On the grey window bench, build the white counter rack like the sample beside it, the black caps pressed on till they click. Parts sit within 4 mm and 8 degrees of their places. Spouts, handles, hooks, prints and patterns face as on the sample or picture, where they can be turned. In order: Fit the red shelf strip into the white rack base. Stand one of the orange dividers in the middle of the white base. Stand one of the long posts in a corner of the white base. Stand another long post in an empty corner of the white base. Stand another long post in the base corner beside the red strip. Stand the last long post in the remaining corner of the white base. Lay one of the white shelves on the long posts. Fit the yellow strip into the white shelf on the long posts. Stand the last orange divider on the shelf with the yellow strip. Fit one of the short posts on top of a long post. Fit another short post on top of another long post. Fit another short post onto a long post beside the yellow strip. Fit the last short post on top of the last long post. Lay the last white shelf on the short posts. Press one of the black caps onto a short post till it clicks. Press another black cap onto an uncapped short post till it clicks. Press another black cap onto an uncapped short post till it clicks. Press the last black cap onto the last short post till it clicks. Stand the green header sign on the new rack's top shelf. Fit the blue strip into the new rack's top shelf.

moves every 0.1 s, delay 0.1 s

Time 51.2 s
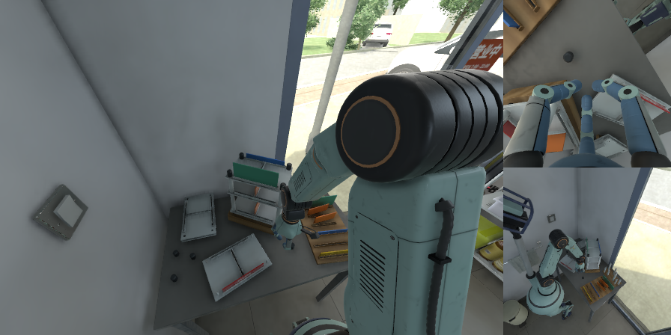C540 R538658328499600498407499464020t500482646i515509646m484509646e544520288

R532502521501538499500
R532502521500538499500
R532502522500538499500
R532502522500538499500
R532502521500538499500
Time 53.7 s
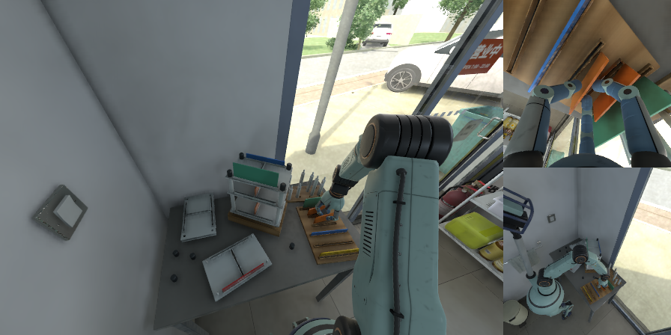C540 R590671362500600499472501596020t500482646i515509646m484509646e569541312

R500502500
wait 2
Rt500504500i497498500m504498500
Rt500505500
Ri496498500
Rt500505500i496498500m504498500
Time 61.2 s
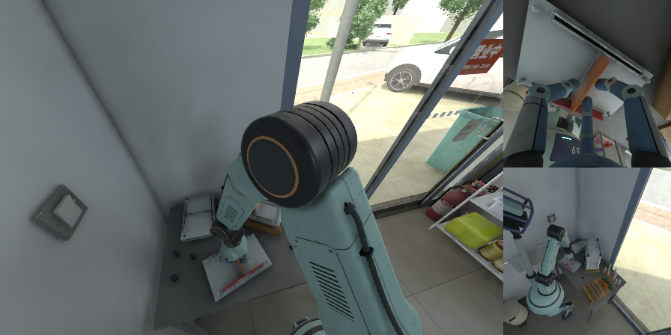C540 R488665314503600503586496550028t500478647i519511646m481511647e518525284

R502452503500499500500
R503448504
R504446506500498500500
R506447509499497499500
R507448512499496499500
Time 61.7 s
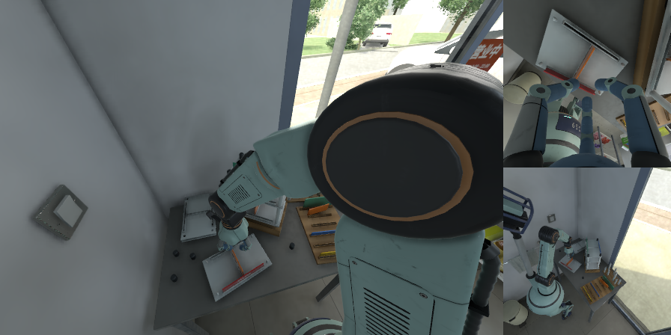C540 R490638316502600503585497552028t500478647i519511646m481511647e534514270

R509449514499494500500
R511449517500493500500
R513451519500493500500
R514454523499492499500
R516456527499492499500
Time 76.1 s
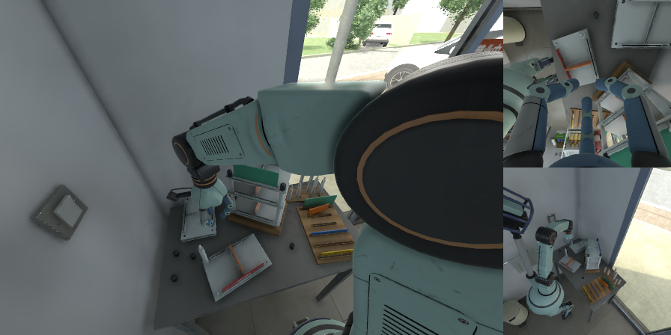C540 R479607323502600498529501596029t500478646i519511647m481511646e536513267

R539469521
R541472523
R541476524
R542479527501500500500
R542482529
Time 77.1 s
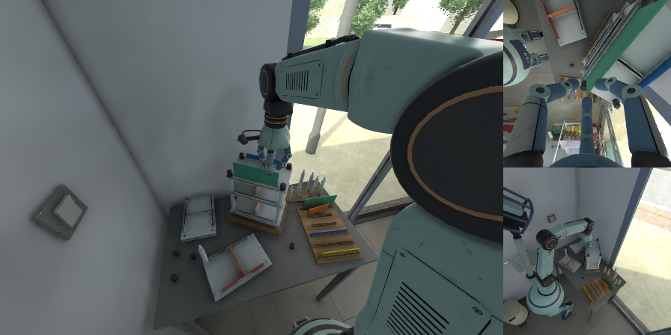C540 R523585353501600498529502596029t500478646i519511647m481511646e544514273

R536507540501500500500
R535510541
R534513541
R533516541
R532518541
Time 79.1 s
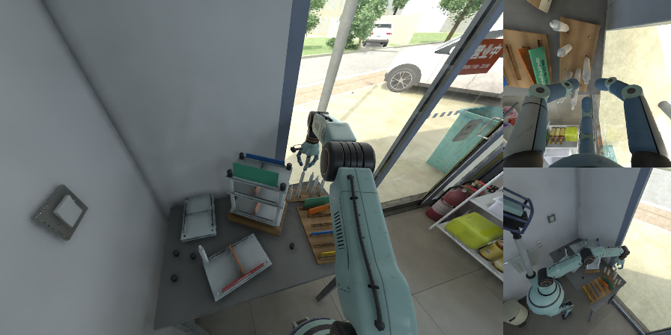C540 R573638414500600499529500596029t500478646i519511647m481511646e561565329

hold
R500503499
R500508499
R499515499
R499521499
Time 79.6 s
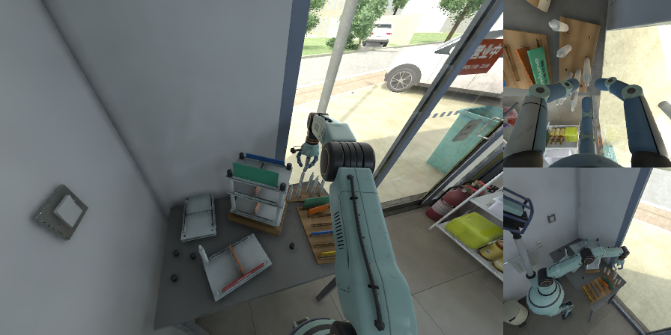C540 R573641414500600499528501596029t500478646i519511647m481511646e561566330

R500524500
R500524500
R500518500
R500511500
R500505500
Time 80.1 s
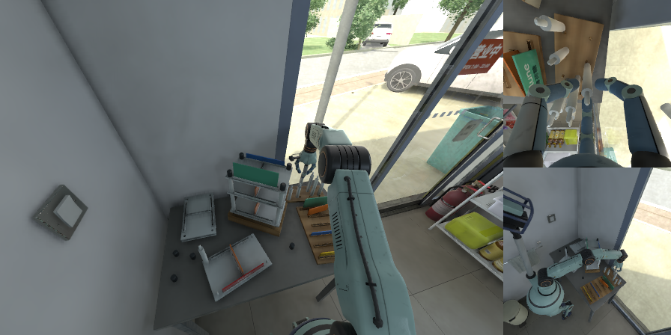C540 R573651414500600499528501596029t500478646i519511647m481511646e561569331

R500502500
hold
hold
Rt500504500i496497500m504498500
hold
Rt500504500i496497500
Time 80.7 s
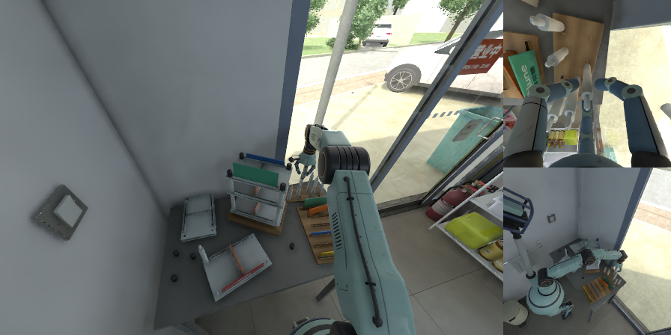C540 R573653414500600499528501596025t500479646i518510647m482510646e561569331

Rt500504500i495497500m504498500
Rt500504500i495498500m504498500
Rt500504500i495498500m504498500
Rt500502500i499500499m502499500
Rt500503498i494496496m505497497
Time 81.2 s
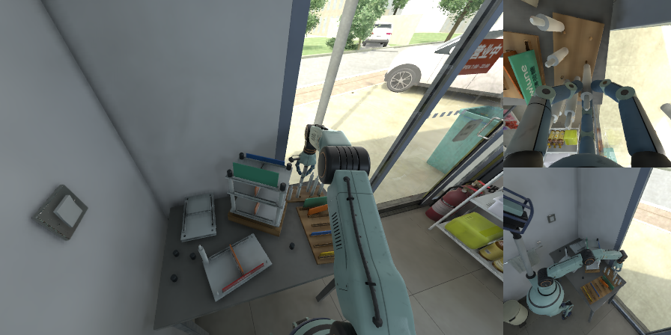C540 R573653414500600499528501596015t500484647i513508647m486508647e561569331

Rt500507496i489493493m510494494
Rt500510495i486491492m514492492
R500499500m513493493
R500494500i487493493m512493493
R500487500
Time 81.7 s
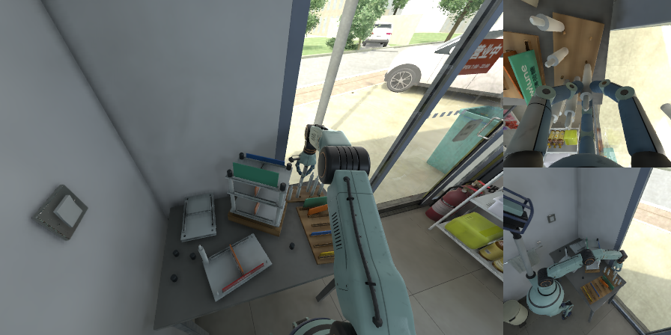C540 R573652414500600499528501596013t500485646i512506646m488507646e561569331

R500479499
R499473498
R497463495
R495456489
R492452480
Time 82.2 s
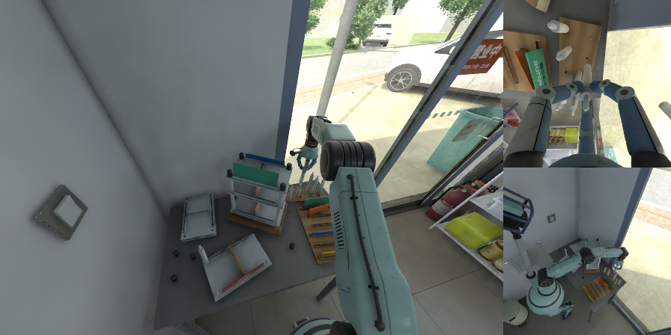C540 R572637412500600499528500596013t500485646i512507646m487507646e560559326

R489454473
R487460466
R486465461
R486470457
R486473455
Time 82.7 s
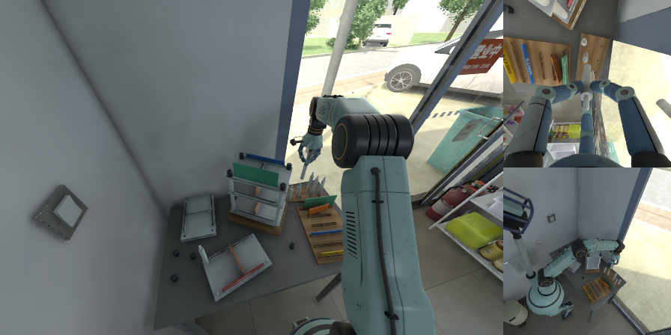C540 R565615394501600500528500596013t500485646i512507646m487507646e555534308

R486477453
R485480451
R484483450
R483485451
R482487451
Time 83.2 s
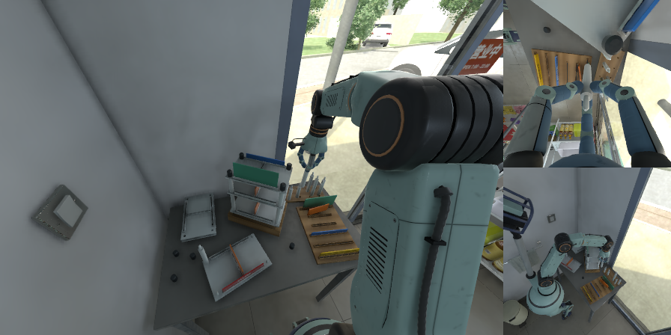C540 R557604368501600500528500596013t500485646i512507646m487507646e550517282

R481489451
R478492451
R474495453
R469499457
R464503461
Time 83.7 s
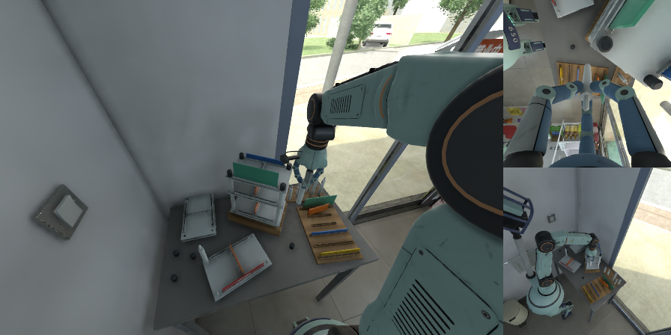C540 R545600342501600500528499596013t500485646i512507646m487507646e547510258

R458510471
R454518482
R454525494t500510495i488492493
R455531503
R460536510
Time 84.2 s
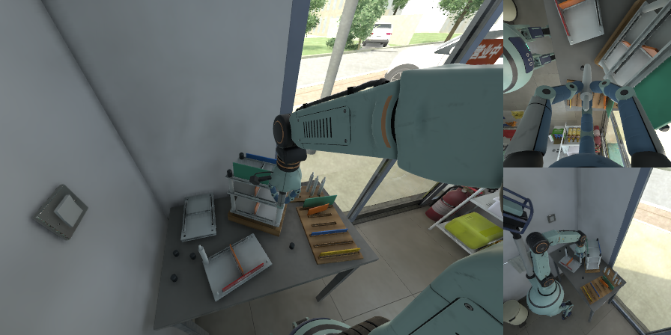C540 R522609331501600500528500596013t500485646i512506646m487507646e546510259

R464540513
R470544514
R475547514
R482548511
R488546508
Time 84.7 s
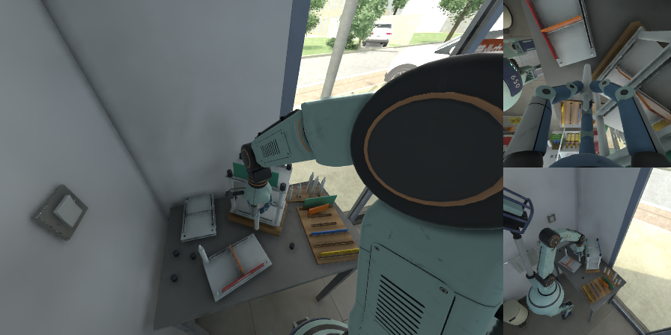C540 R505632337501600499528500596013t500485646i512506646m488507646e535517279

R494534505
R498522502
R500511500
hold
hold
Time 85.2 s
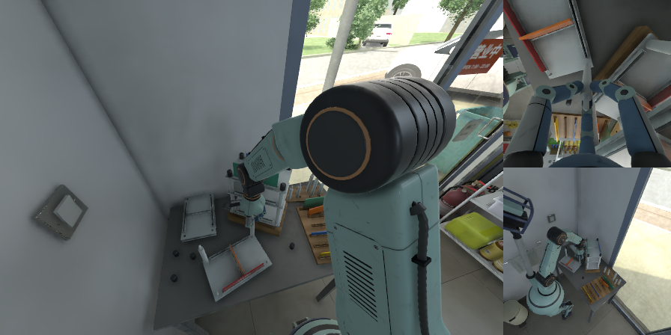C540 R503645339501600499528500596013t500485646i512506646m488507646e532521286

hold
R500502501t500515492i482490489m517490489
R500505502499500500500t500516492i481489488m519489488
R500507502
R500508501t500516492i481488488
R500509500
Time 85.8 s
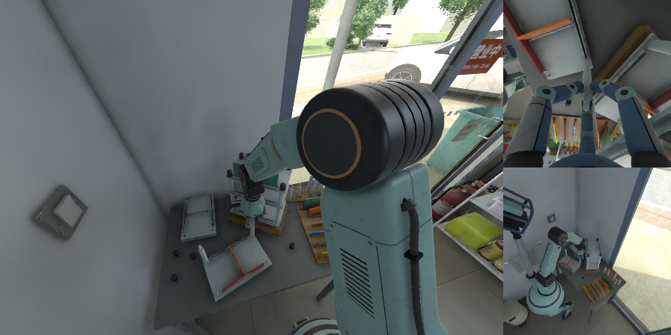C540 R503647339501600499528501596012t500486646i512506646m488507646e531522288

R500510499
R500511499m519488488
R500513500
R500511500
R500508500
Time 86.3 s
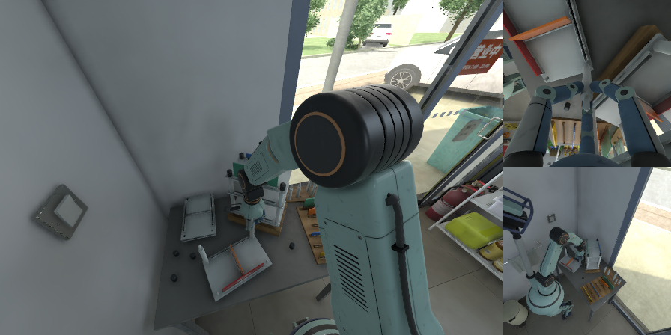C540 R503652340500600499528501596012t500486646i512506646m488507645e529524290

Rt500515492i479488486
hold
R500504500
R500502500
R500501500
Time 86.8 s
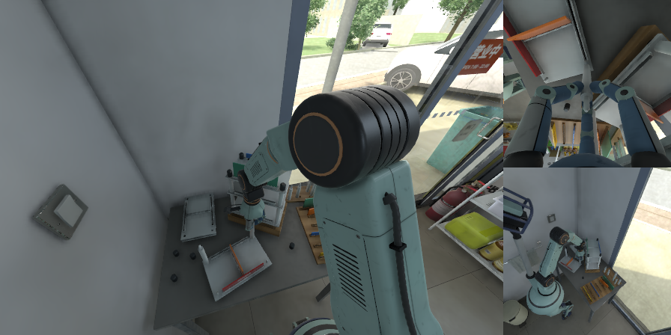C540 R503652340500600499528501596012t500486645i511506646m488507645e529524290

hold
hold
R500500500
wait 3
Rt500509496i487493493m512493493
R500501500t500502499i498499499m502499499
Rt500498500i501501500m499501500
R500502500t500496500i503502500m497502500
Rt500494500i506503500m495503500
Rt500493500i507504500m494503500
Rt500496501m496502501
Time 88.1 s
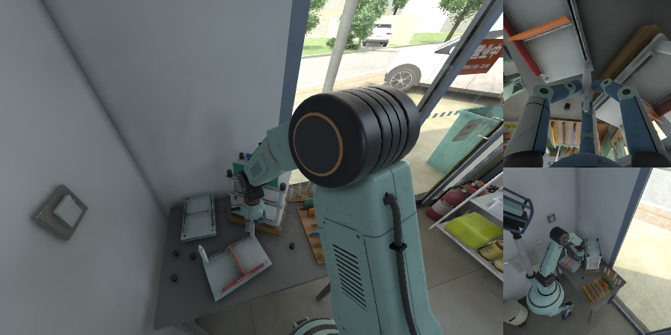C540 R503652339501600499528501596022t500480646i516509646m484509646e529524290

Ri502502501
R500497501
R500491501
R500482500
R500471499
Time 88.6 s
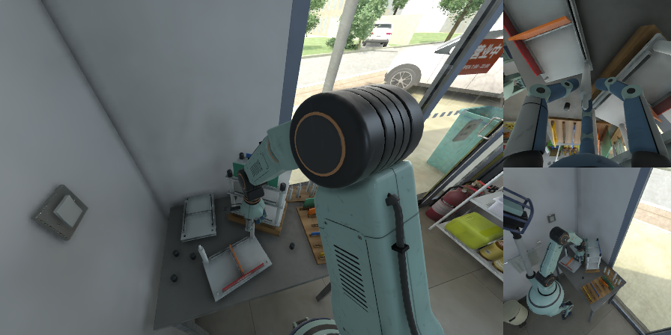C540 R503649339501600499528501596029t500477647i519512647m481511647e531522288

R500462499
R501454499
R503448499499500499500
R505446498
R508446499
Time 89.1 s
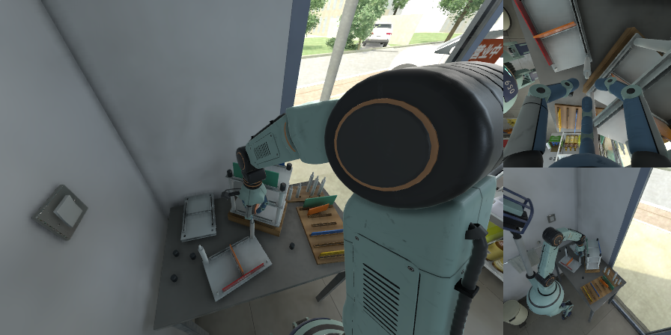C540 R504625339501600499528501596029t500477647i519512647m481511647e538515274

R511446500
R516448501
R522452503
R528456506500501500500
R535461510500502500500
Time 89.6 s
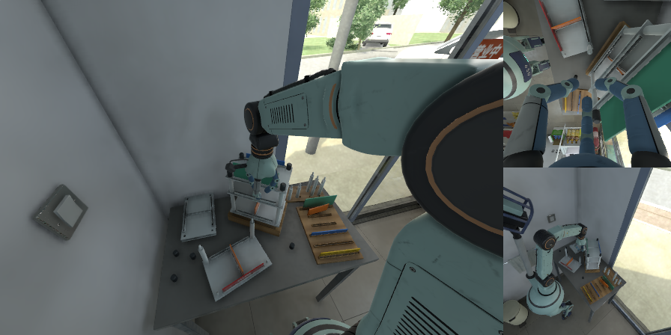C540 R513597339501600499529501596029t500477647i519511647m481511647e545511262

R540468515
R543476521500502499500
R545484525500503499500
R546491528500503499500
R546497531500503499500
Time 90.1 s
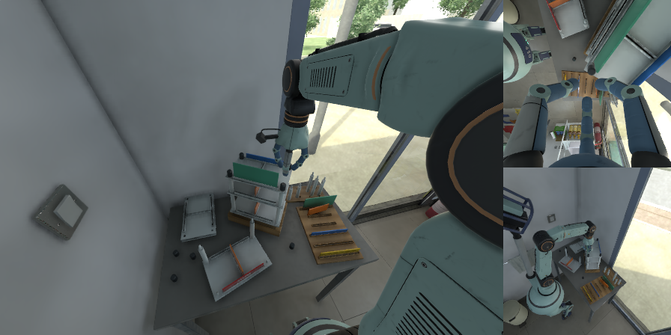C540 R536582349500600498533502594029t500477647i519512647m481511647e547512266

R544502533500503499500
R542506535501503499500
R541510537501503499500
R539513538501503500500
R536517539501503500500
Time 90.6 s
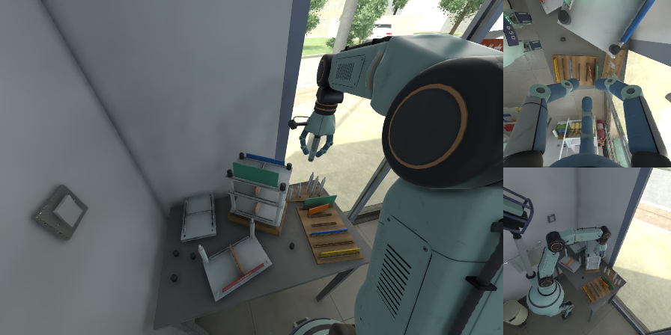C540 R559584368500600498538502592029t500477647i519512647m481511647e552518285

R533521539501503499500
R530525540501503499500
R526529540
R523534539501502500500
R519537537501502500500
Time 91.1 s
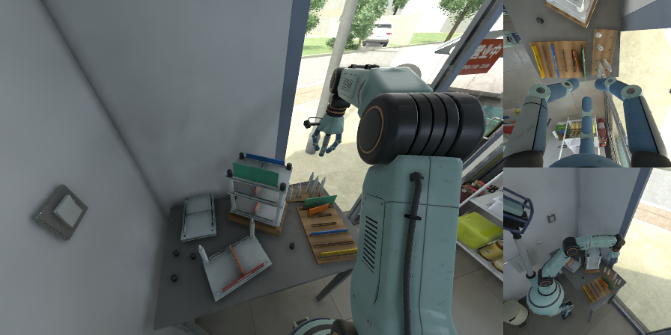C540 R576597389500600498542501591029t500477647i519512647m481511647e560534307

R515541535501502499500
R511545531
R506549527
R503550521
R501550515
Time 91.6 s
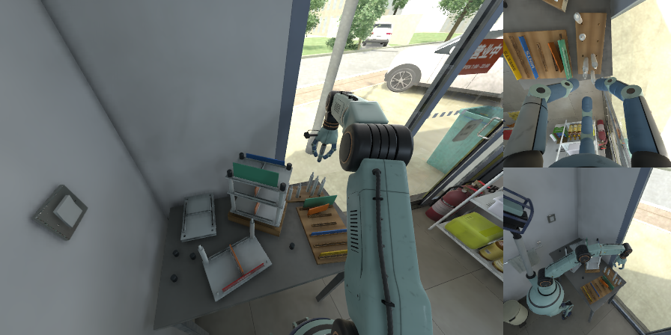C540 R583621405500600499544501590029t500477647i519512647m481511647e565554323

R500543509
R500531504
R500518501
R500507500
hold
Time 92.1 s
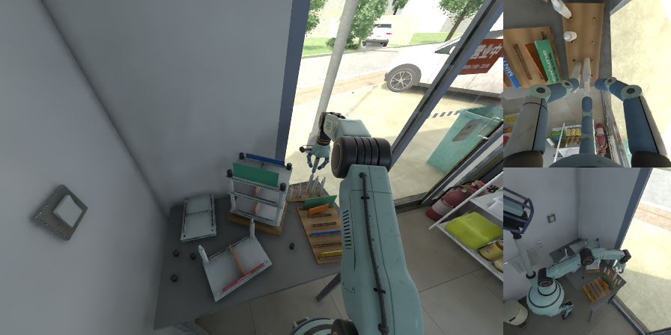C540 R583638409501600499544501590029t500477647i519512647m481511647e565560326

hold
R499503500
R499508500
R500516500
R500523499
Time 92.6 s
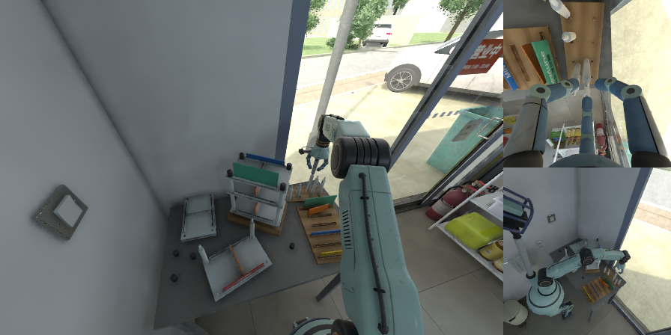C540 R583642409501600499544500590029t500477647i519512647m481511647e565561327

R500525500
R499524500
R499518500
R500511500
R500505500
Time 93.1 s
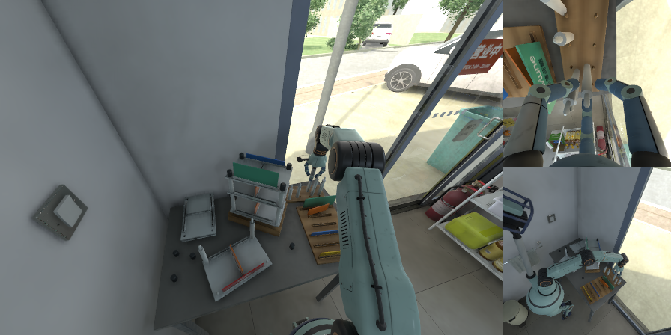C540 R583652409501600499544500590029t500477647i519512647m481511647e565565328

hold
R500500500
hold
Rt500506500i495497500m505497500
hold
Rt500506500i495497500
Rt500506500i495496500m505497500
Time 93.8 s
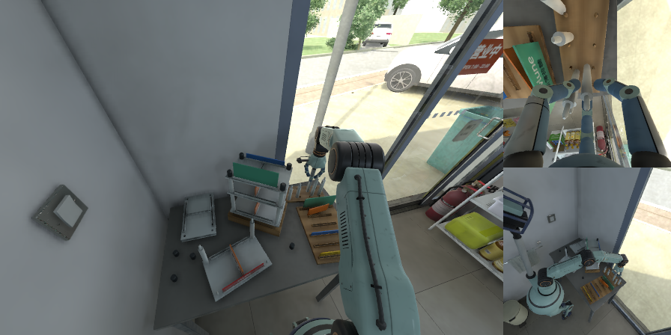C540 R583653409501600499544500590020t500482647i515509647m484509647e565565328

Rt500505500i495497500m505497500
Rt500501500i494496500m503499500
Rt500504498i494496497m505497497
Rt500508495i489494493m511494493
R500500500t500513494i486492490m515492491
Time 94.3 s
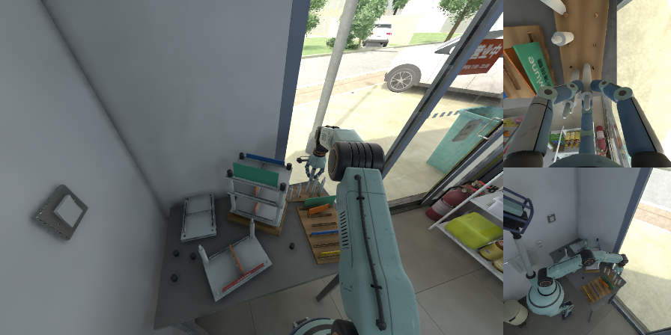C540 R583653409501600499544500590014t500485647i512507648m486507647e565565328

R500494500t500510495i488493492m512493493
R500487500
R500479499i488493493m512493493
R499473497t500510495
R495464490
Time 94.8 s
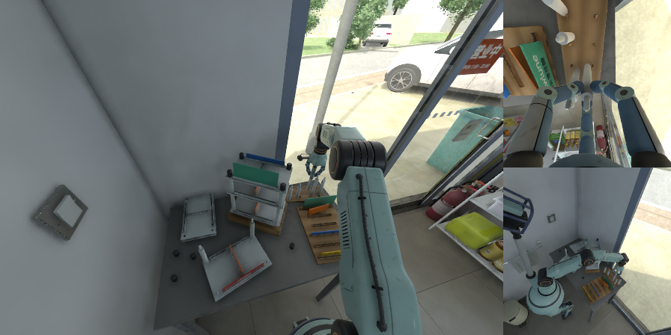C540 R583648409501600499544500590013t500486647i512507647m487507647e565562327

R490458482i487493492m513493492
R485458473t500511495i486492492m514492492
R481463466
R479468461
R478473458
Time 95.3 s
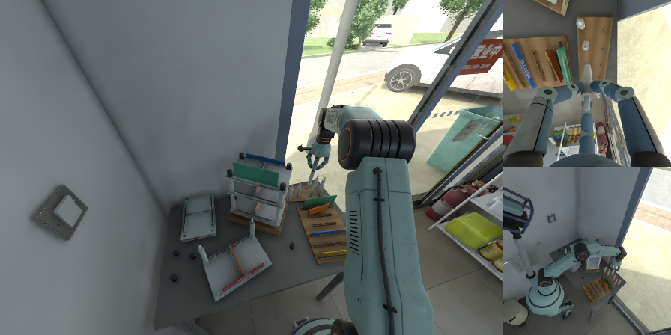C540 R575625395501600500544500590012t500486646i512507647m487507646e559538311

R477477456
R476480454
R476483453
R476486453
R475488452
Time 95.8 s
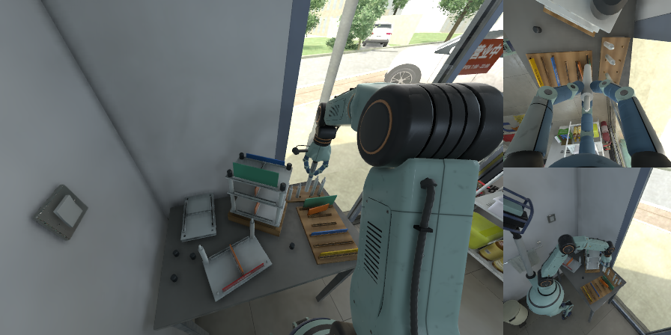C540 R563614371501600500544499590012t500486646i512507647m487507646e552520288

R475489452
R474490452
R472492453
R471495454
R468497455
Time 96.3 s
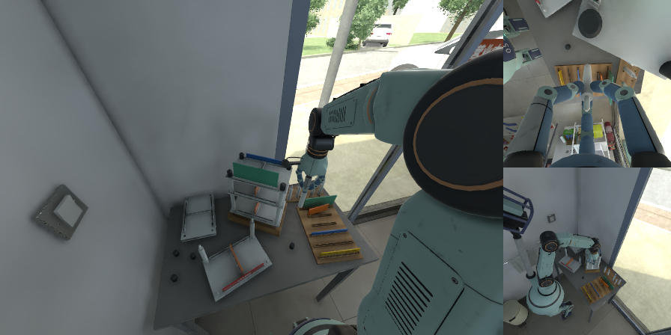C540 R548609345501600500544499590012t500486646i512507647m487507646e547511263

R465500458
R463503460
R460505464
R457507466
R456510469
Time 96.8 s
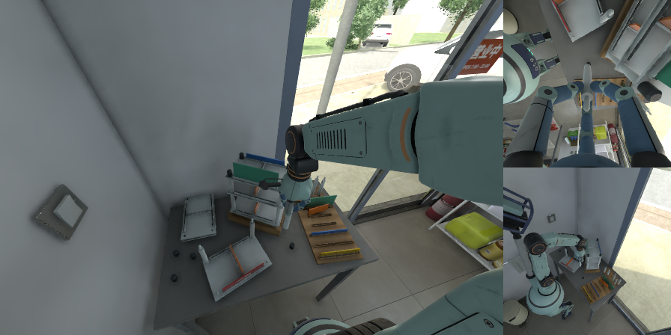C540 R529610323502600500544499590012t500486646i512507647m487507646e550509248

R455512470
R455513471
R454515472
R454517473
R455519473
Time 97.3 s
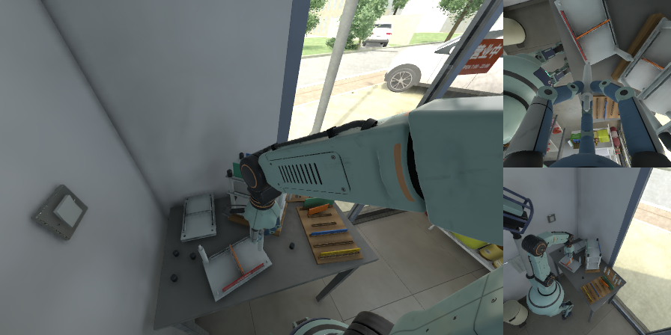C540 R505618307502600501544499590012t500486646i512507647m487507646e550509252

R456521473
R456523473
R457527474
R461530476
R467534480
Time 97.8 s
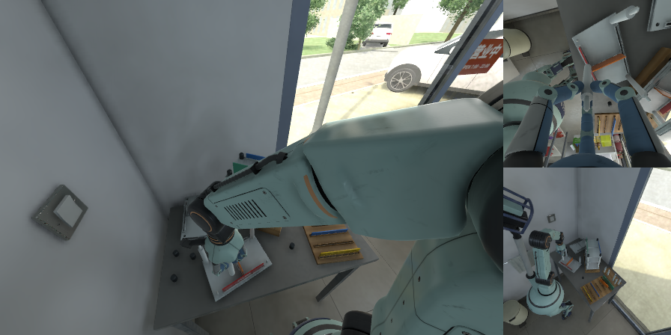C540 R482630293502600501544499590012t500486646i512507647m487507646e536512262

R475536485
R486530491
R494520497
R499510499
hold
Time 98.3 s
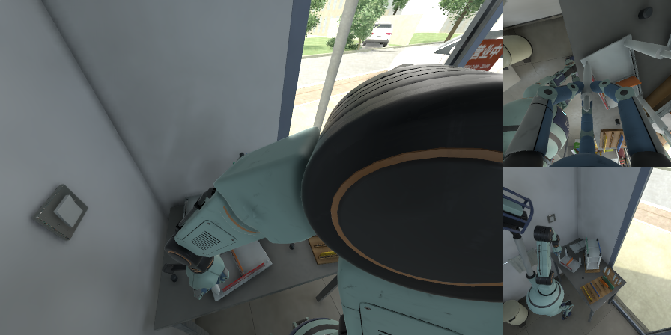C540 R473645287501600500544499590012t500486646i512507647m487507646e524516267

hold
hold
R499503501499500501500t500515492i481490488m519488488
R499507501t500517491i479489486m520487487
R499508501499500501500
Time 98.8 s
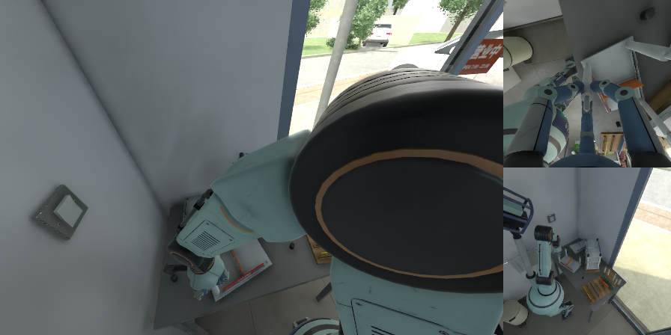C540 R473646288500600499544501590012t500486646i512507646m487507646e523516268

R500508500i479488486m521488486
R500509500
R500510500
R500511500
R500512500
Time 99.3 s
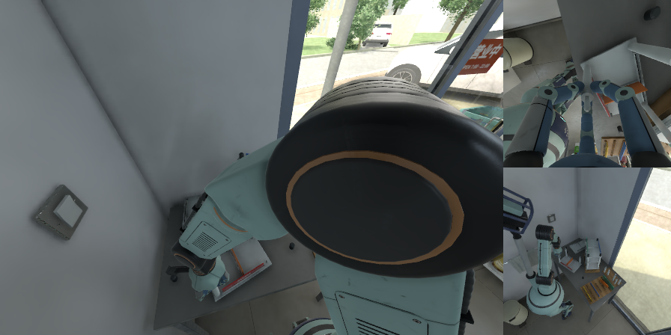C540 R472651288499600499544501590012t500487646i512507646m487507646e519518270

R500510500
R501508499
hold
R500507500
R500505500
R500502500
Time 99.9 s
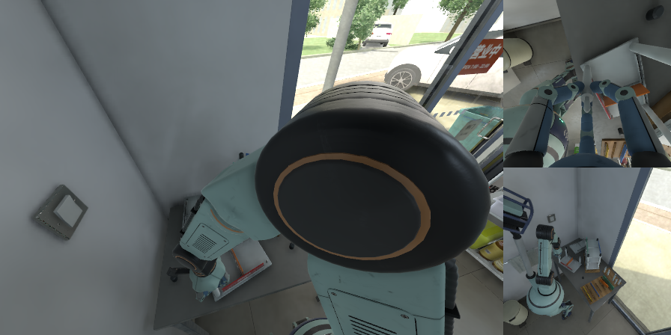C540 R472652288499600499544501590011t500487646i511507646m487507646e519519270

hold
hold
R500500500
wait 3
Rt500514492i482489488m518490489
R500501500t500506497i492495496m508496496
R500502500t500499500i501500500m499500500
Rt500497500i502501500m498501500
Rt500496500i504502500m496502500
Rt500493500i507504500m494504500
Rm494504500
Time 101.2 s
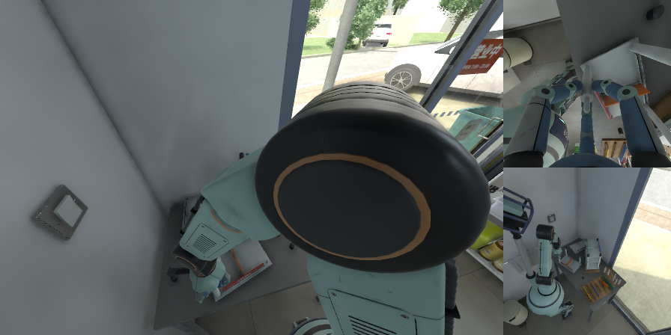C540 R472652288500600499544501590021t500482646i516509646m483509646e518519270

Ri504502500m497502500
hold
R500495500
R501488500
R501478500
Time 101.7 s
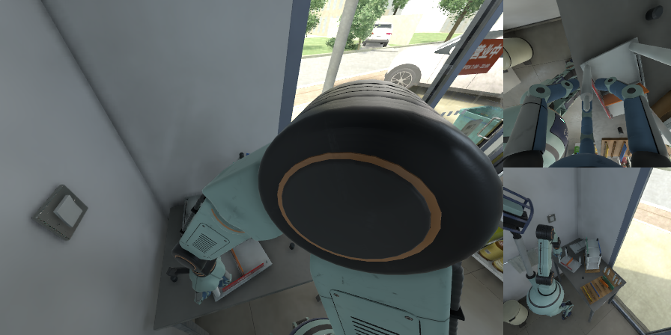C540 R473650287500600499544501590029t500478646i519511646m480511646e520518269

R502469501
R508461503
R515457506
R525458510500499499500
R534465513500498499500
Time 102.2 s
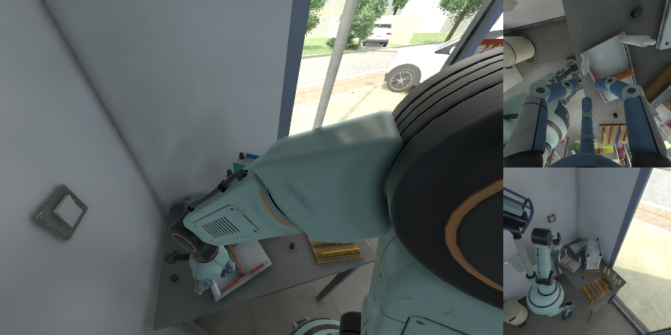C540 R479629290499600499544501590029t500478646i519511646m480511646e538511260

R540472516500497499500
R544478519500496499500
R545483522500494499500
R546487524500493499500
R546490526500493499500
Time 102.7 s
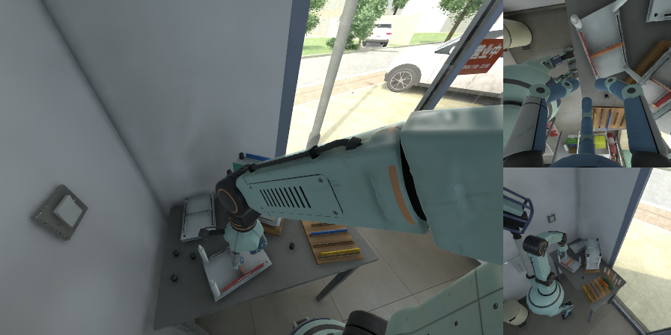C540 R503617300499600498535502594029t500478646i519511646m480511646e553509248

R545492528501493499500
R545494530501492499500
R544496531501492499500
R543497533501492498500
R541498534500491498500
